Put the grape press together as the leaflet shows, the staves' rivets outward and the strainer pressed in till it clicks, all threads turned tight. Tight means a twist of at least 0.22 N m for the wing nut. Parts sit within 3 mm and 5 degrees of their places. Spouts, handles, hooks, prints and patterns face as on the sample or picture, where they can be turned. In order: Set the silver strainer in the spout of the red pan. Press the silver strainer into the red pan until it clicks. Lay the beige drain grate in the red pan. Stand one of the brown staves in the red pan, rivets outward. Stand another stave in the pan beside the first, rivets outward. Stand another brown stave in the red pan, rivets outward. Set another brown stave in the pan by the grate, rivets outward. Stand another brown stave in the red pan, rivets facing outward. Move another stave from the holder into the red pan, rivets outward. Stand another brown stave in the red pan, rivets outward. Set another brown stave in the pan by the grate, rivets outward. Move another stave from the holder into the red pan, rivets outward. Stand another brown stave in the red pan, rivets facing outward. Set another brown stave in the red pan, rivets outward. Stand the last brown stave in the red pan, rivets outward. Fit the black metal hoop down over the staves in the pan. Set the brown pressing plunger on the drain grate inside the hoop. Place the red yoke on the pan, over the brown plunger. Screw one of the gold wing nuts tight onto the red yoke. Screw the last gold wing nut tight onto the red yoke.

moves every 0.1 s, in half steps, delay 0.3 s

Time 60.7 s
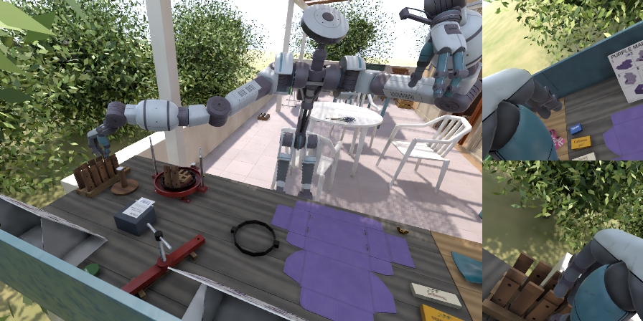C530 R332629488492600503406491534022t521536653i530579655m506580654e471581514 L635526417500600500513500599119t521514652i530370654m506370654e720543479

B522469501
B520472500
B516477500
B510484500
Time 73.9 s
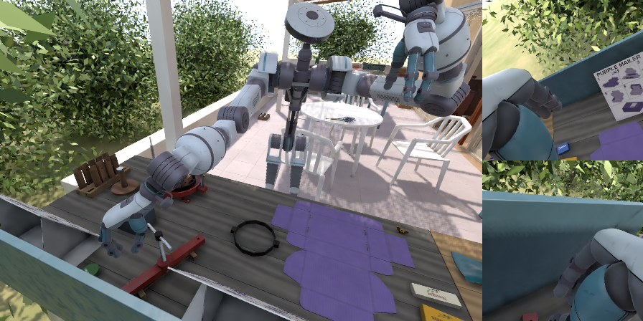C530 R419630355494599485403491478022t522537653i530580655m506580654e492577476 L605526405500600500517500599119t521514652i530370654m506370654e694543465

B486491426
B486491423
B486491423
B487491426
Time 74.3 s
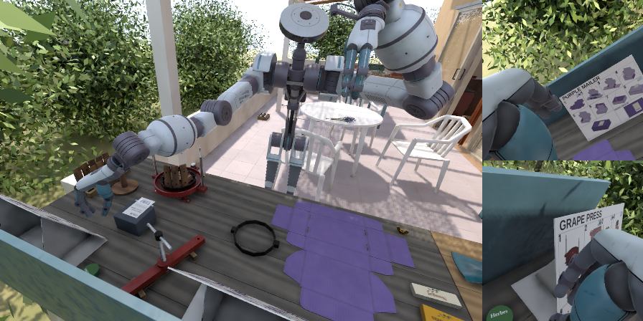C530 R376630395492599486400491496022t522537653i530580655m506580654e472577498 L568526410500600500535500594119t521514652i530370654m506370654e669543453

B488492432
B489493440
B491494450
B493495462
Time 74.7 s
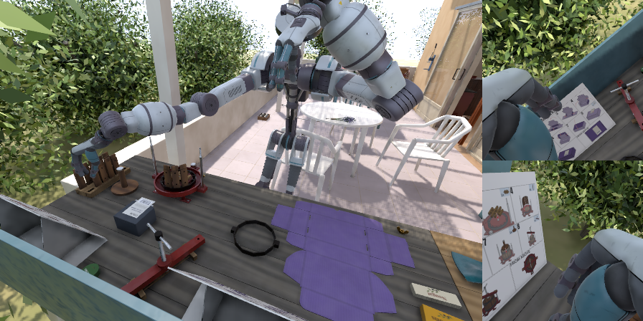C530 R337630452489599488402491518022t522537653i530580655m506580654e453577531 L527526424500600500555500584119t522514652i530370654m506370654e636543443

B496497476
hold
hold
hold
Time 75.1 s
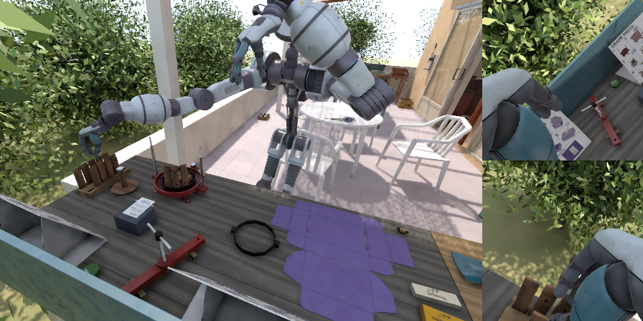C530 R319629490488599489405492531022t522537653i530580655m506580654e445577556 L504526438500600499566500576119t522514652i530370654m506370654e612543442

hold
hold
hold
hold
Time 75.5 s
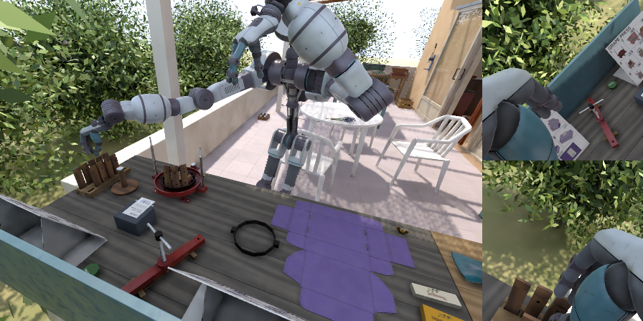C530 R319630491487599489406491532022t522537653i530580655m506580654e444577559 L504526437500600500566500575119t521514652i530370654m506370654e609543441

hold
hold
hold
hold
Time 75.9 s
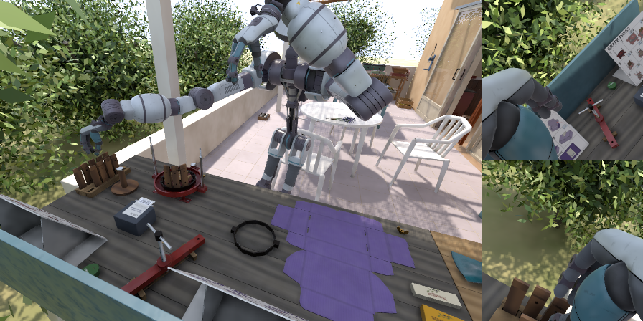C530 R318630492487599489406491532022t522537653i530580655m506580654e444577559 L503526438500600500566500575119t521514652i530370654m506370654e609543441

R498512513500502500500
R496526524
R498544520
R498552506
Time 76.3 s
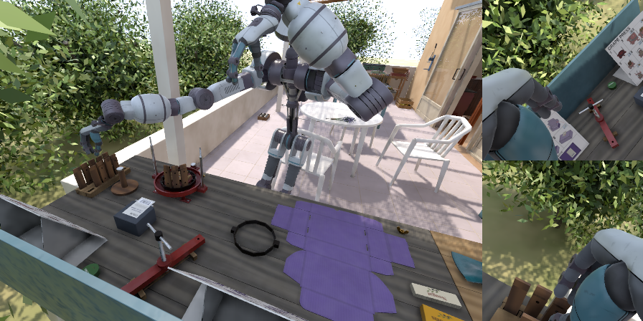C530 R319630492487599490406491532022t522537653i530580655m506580654e444577559 L504526438500600500566500575119t521514652i530370654m506370654e609543441

R500554500
R500554500t500501500i500497500m500499500
R501544498t500504500i500494500m500496500
R500528500e479422495
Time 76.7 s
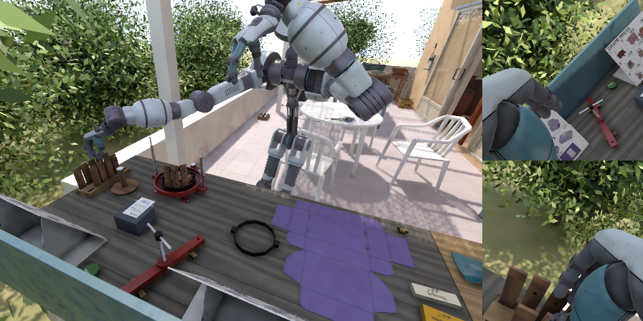C530 R318639495487599490406491533022t522537653i530580655m506580654e445582560 L503526438500600500566500575119t521514652i530370654m506370654e609543441

R502514501t500504500i500494499m500496500e483432496
Rt500503500i500494499m500496500e493468500
Rt500503500i500495500m500496500e498500499
Rt499503500i500496500m500496500e498500499
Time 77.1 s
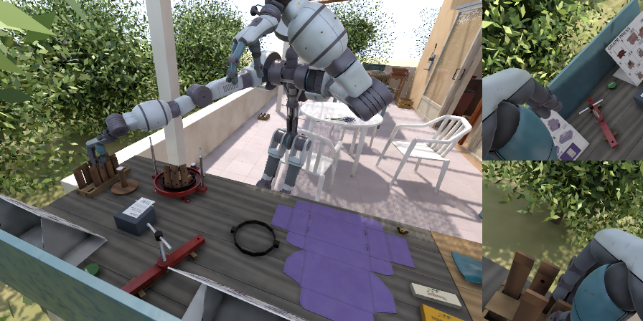C530 R318647495487599490406491533015t522540653i530575655m506577654e442573560 L503526438500600500566500575119t521514652i530370654m506370654e609543441

Rt499504500i500496500m500496500e498498499
Rt500499500i500499500m500496500e500500500
Rm500495500e500500500
Rt501506498i500496498m500499499e498500499
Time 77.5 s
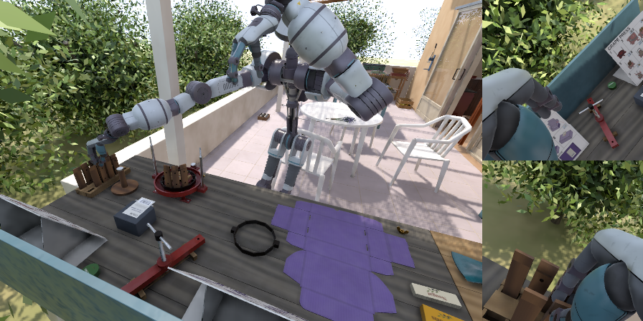C530 R318647495487599490406491533007t521543653i530569655m506572654e441569560 L503526438500600500566500575119t521514652i530370654m506370654e609543442

Rt501514496i500492497m500499499e498500499
Rt501519494i499490496m500499498e498500499
Rm500497498
R498486499t502515495m500496497e512554504
